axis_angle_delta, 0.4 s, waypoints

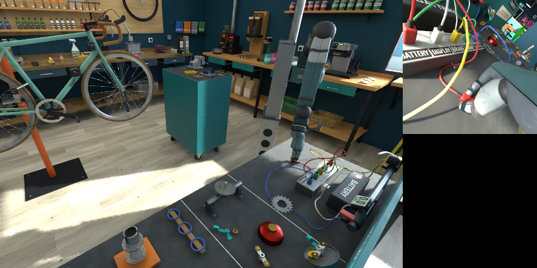R 41 -558 14, 8 -2 -100, -18 -98 1, 2, tips 15 34 124, 16 60 125, 6 43 70. Base. Camera -132 -1462 597, -28 82 -49, 94 34 2

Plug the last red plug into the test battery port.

position: 0.2 0.0 -0.1; rotation: 0.04 0.58 0.81 18.8; gripper: 0.0; thumb: 0.1 1.5 -0.5; index: 0.3 -1.5 -0.6; middle: 0.0 0.0 -0.4
base: 0.0 0.0 0.0
